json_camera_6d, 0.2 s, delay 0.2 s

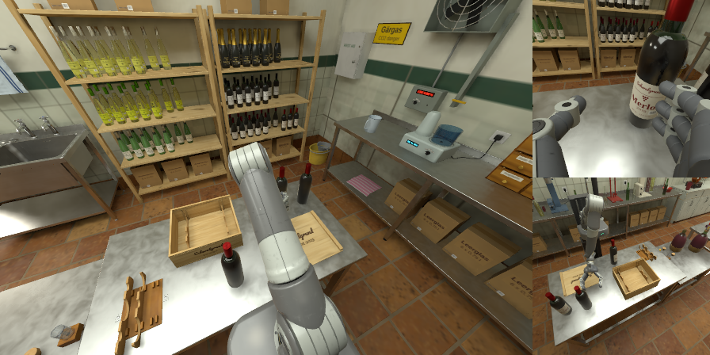R 34 129 1010, -11 -35 93, 99 -11 7, 102, tips 0 -64 176, 30 61 178, 0 62 178, -30 61 178. Base. Camera 891, 0 -77 -64
{"arm": {"position": [0.034, 0.129, 1.010], "rotation": [-0.074, -0.930, -0.359, 0.991, -0.108, 0.074], "gripper": 0.102, "thumb": [0.000, -0.064, 0.176], "index": [0.030, 0.061, 0.178], "middle": [0.000, 0.062, 0.178], "ring": [-0.030, 0.061, 0.178]}, "base": [0.000, 0.000, 0.000]}

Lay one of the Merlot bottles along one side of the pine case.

{"arm": {"position": [0.098, 0.134, 1.038], "rotation": [-0.016, -0.808, -0.589, 0.985, -0.113, 0.128], "gripper": 0.103, "thumb": [0.000, -0.064, 0.176], "index": [0.030, 0.062, 0.178], "middle": [0.000, 0.062, 0.179], "ring": [-0.030, 0.062, 0.178]}, "base": [0.000, 0.000, 0.000]}
